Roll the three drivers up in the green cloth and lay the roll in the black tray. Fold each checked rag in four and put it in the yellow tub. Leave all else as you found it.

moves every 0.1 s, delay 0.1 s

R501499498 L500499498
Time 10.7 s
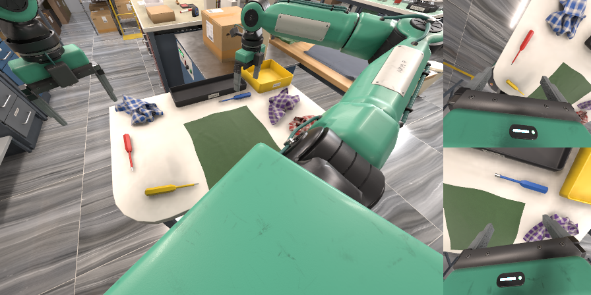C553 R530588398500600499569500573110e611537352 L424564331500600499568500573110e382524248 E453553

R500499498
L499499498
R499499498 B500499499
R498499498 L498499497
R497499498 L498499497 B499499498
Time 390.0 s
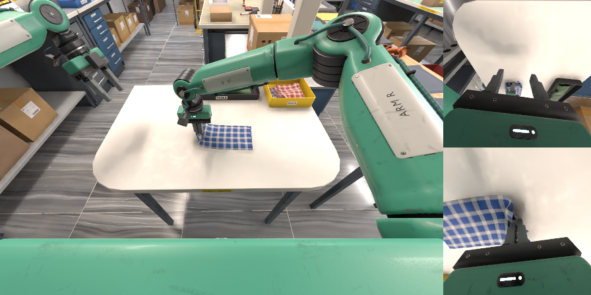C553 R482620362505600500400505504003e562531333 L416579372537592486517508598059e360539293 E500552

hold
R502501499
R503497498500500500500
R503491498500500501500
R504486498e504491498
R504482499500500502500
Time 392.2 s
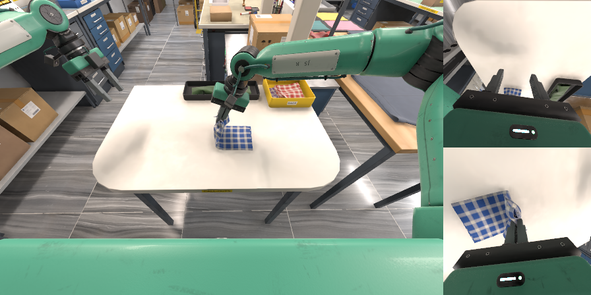C553 R504600360463593500407463506003e609529323 L415580372538592486517508598059e360539293 E500552

R519503497500500511500
R518503498500500510500
R517504498500500509500
R516505499500500509500
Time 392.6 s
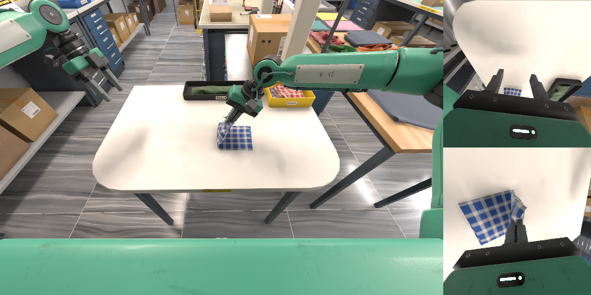C553 R512602359450587500414450506003e621537317 L415580372538592486517508598059e360539293 E500552

R515507498500500508500
R515509498500500508500
R515511499500500508500
R515512499500500508500e517518488
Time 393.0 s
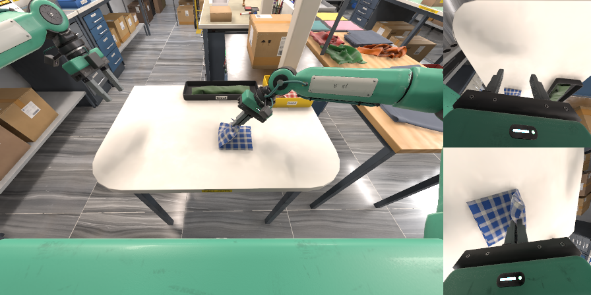C553 R518606359440580500420440506003e630545312 L415580372538592486517508598059e360539293 E500552

R514512498500500508500
R512512498501500507500
R510511499501500506500
R507508499500500504500
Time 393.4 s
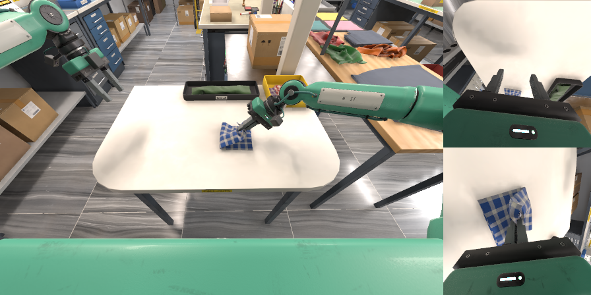C553 R523611359432574501427432506003e636552307 L415580372537592486517508598059e360539293 E500552

R505504499
R502501499500500501500
R501500499
hold
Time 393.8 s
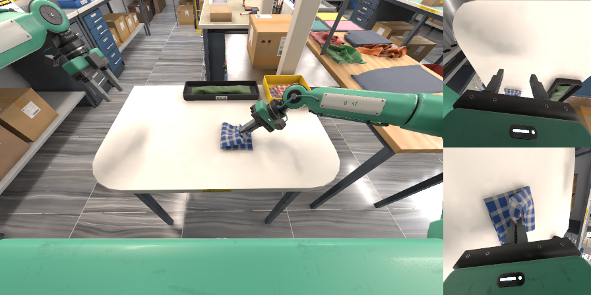C553 R524613359431572500428431506003e637554306 L415580372537592486517508598059e360539293 E500552

hold
R500499499500500500510
R500499499500500500506
hold
hold
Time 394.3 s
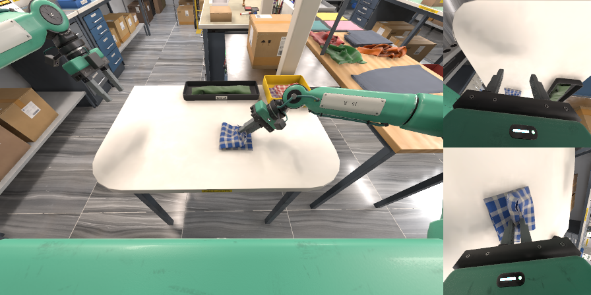C553 R524613359431572500428431506008e637554306 L415580372537592486517508598059e360539293 E500552

R501499499500500501497
hold
R501499499500500500510
hold
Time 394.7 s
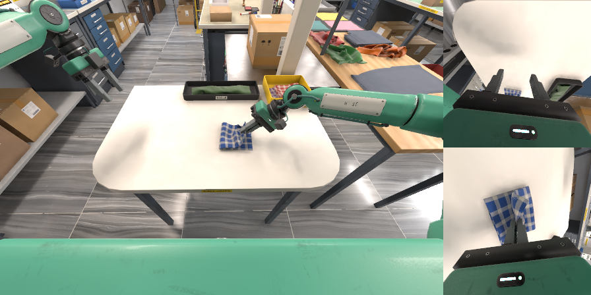C553 R524613359430572500428431506004e638554305 L415580372537592486517508598059e360539293 E500552

hold
hold
R501499499500500500508
hold
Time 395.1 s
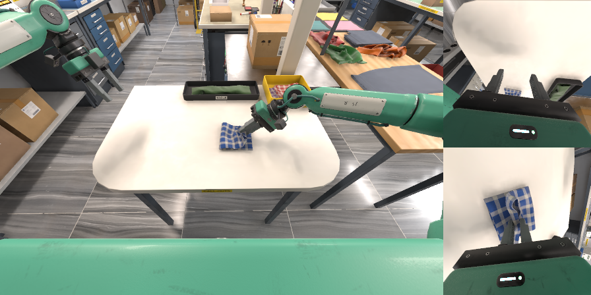C553 R524613359431572500428431506021e638554306 L415580372537592486517508598059e360539293 E500552

R501499499501500500507
R501499499
R502499499
R503498499
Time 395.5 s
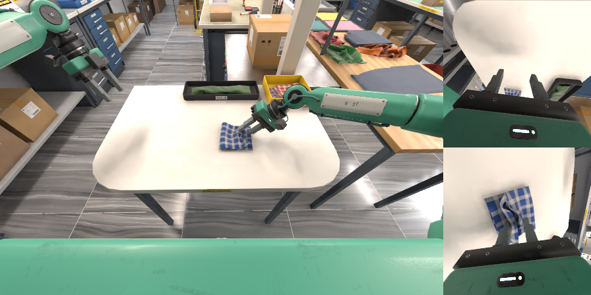C553 R524613359431572501428431506029e638554305 L415580372537592486517508598059e360539293 E500552

R505496499
R509495499
R512494499
R514492499
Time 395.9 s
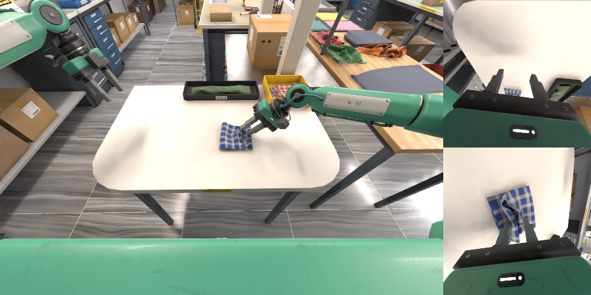C553 R527611359431572501428431506029e640554303 L415580372537592486517508598059e360539293 E500552

R515491499
R514491499
R512491499
R509490499
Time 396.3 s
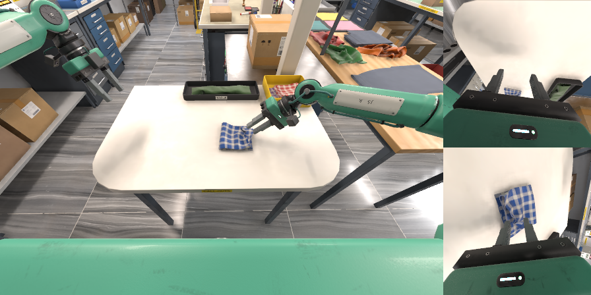C553 R533608359431572501428431506029e643553299 L415580372537592486517508598059e360539293 E500552

R506491499500500500505
R502491499500500498500
R498492499500500495508
R493492499500500491500
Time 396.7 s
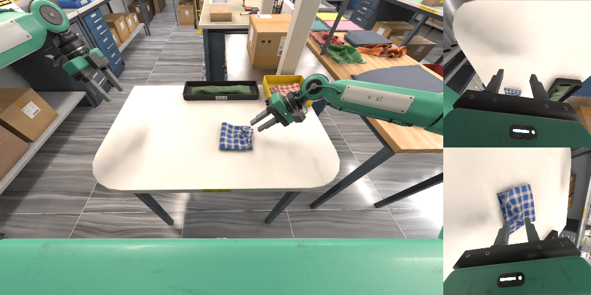C553 R535604359432573501427432506037e643550299 L415580372537592486517508598059e360539293 E500552

R490491500500500487504
R488491500500500484500
R487491499500500483503e470469524
R487491499500500482500
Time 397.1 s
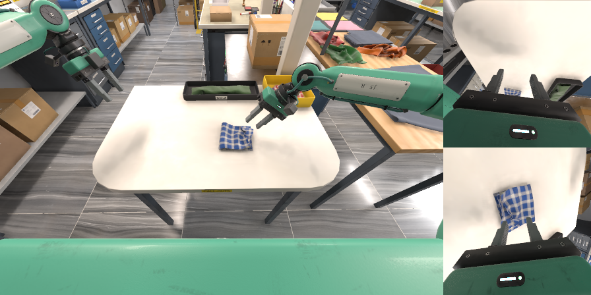C553 R531601359448585500415448506044e634539307 L415580372537592486517508598059e360539293 E500552

R488491499500500482503
R490492500500500483500
R491494500500500486504
R494495499500500490500
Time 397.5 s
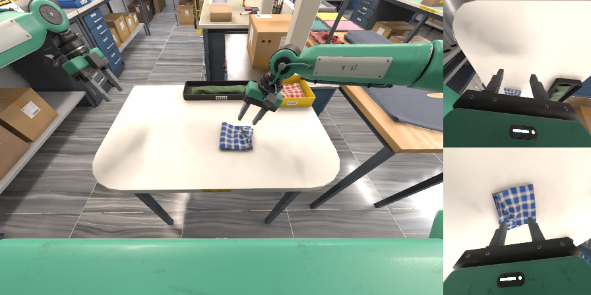C553 R525597359473596500404473506051e622528315 L415580372537592486517508598059e360539293 E500552

R496496499500500493500
hold
R500499499
hold
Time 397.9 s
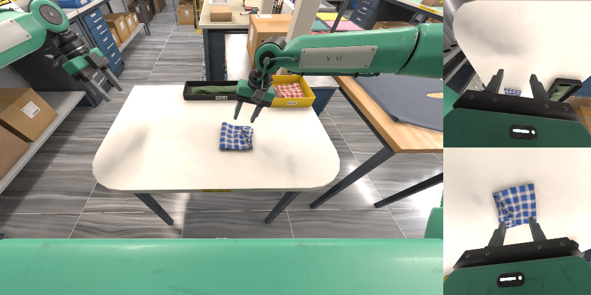C553 R524596359479598500402479506051e617525317 L415580372537592486517508598059e360539293 E500552

hold
R500501499501498499492
R498502499501496498485
R496504500501492496500
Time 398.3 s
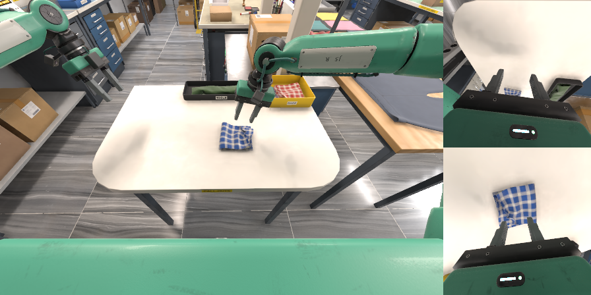C553 R523597359481598500402481503036e616525317 L415579372537592486517508598059e360539293 E500552

R495507502501489494493
R493509502502487493500
R492510502502485493492
R492510502502484493500
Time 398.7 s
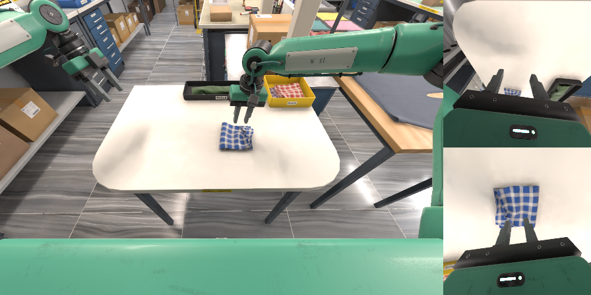C553 R520601360490600499402490484021e609526322 L415580372537592486517508598059e360539293 E500552

R493512502502485493493
R493512503502486493500
R494512502502487494495e479501508
R496512501501491496500
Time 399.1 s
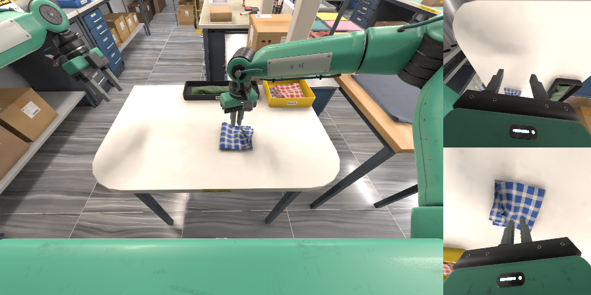C553 R517606362501600501407501463007e600526326 L415579372537592486517508598059e360539293 E500552

R498511500501495497500
R500512500501497499500
R501512500
R501513499500500500500
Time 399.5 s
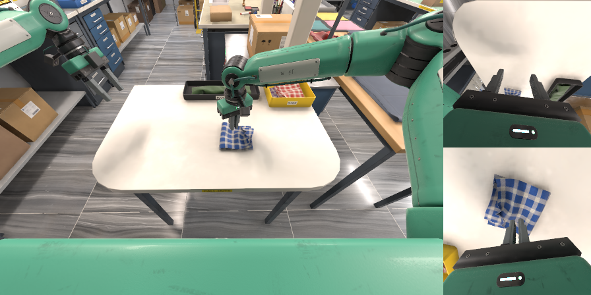C553 R516612362503600502409504458007e598528327 L415579372537592486517508598059e360539293 E500552

R501513498500500500503
R500511499500500500503
R500509499500500500503
R501508499500500500503
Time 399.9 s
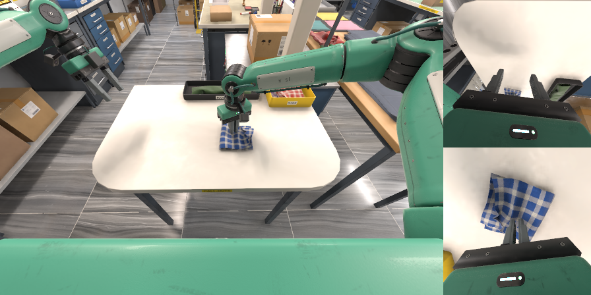C553 R516617362504600501409504458007e597531328 L415579372537592486517508598059e360539293 E500552

R501506499500500500503
R501504499500500500497
R501503499
R503501500
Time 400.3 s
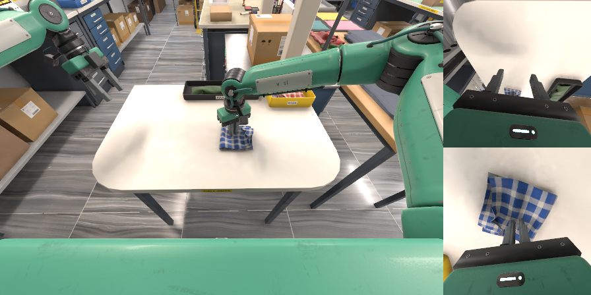C553 R516619362503600501409504458000e596532328 L415579372537592486517508598059e360539293 E500552

R504501501500501500517
R505501501
R505501501500500500515
R505501501
